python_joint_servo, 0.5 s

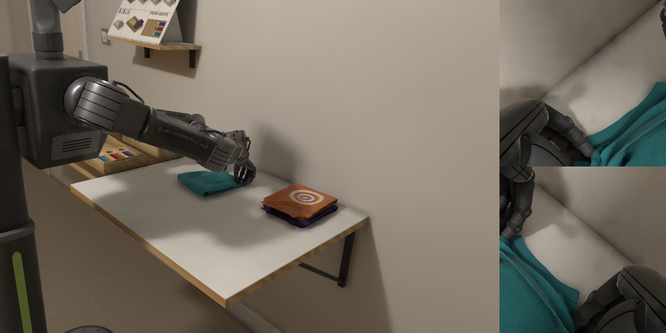R joints 62 17 -75 57 50 -51 42, 657 -68 797, -11 14 -98, 99 10 -10, 7, tips 13 27 104, 18 46 106, 3 46 105, -10 48 102, -24 49 92. L joints 61 12 -69 49 49 -50 35, 675 61 797, -10 -14 -99, -99 11 8, 25, tips 12 -19 104, 18 -56 105, 3 -56 105, -10 -55 102, -23 -63 92. Torso joints 710. Base. Camera -352 -1037 1385, 69 63 -35, 69 -72 7
right.servo_j([1.088, 0.294, -1.304, 0.999, 0.878, -0.894, 0.733])
right.gripper.move(0.007)
right.move_thumb(0.013, 0.027, 0.104)
right.move_index(0.018, 0.046, 0.106)
right.move_middle(0.003, 0.046, 0.105)
right.move_ring(-0.010, 0.048, 0.102)
right.move_little(-0.024, 0.049, 0.092)
left.servo_j([1.072, 0.208, -1.199, 0.853, 0.856, -0.877, 0.612])
left.gripper.move(0.025)
left.move_thumb(0.012, -0.019, 0.104)
left.move_index(0.018, -0.056, 0.105)
left.move_middle(0.003, -0.056, 0.105)
left.move_ring(-0.010, -0.055, 0.102)
left.move_little(-0.023, -0.063, 0.092)
torso.move(0.710)
base.move(0.000, 0.000, 0.000)

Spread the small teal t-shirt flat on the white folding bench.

right.servo_j([1.083, 0.295, -1.305, 1.001, 0.876, -0.893, 0.735])
right.gripper.move(0.000)
right.move_thumb(0.014, 0.044, 0.099)
right.move_index(0.017, 0.033, 0.102)
right.move_middle(0.004, 0.037, 0.103)
right.move_ring(-0.011, 0.039, 0.102)
right.move_little(-0.023, 0.039, 0.092)
left.servo_j([1.051, 0.241, -1.204, 0.924, 0.829, -0.888, 0.654])
left.gripper.move(0.010)
left.move_thumb(0.013, -0.025, 0.105)
left.move_index(0.018, -0.046, 0.106)
left.move_middle(0.003, -0.047, 0.106)
left.move_ring(-0.010, -0.044, 0.102)
left.move_little(-0.023, -0.054, 0.092)
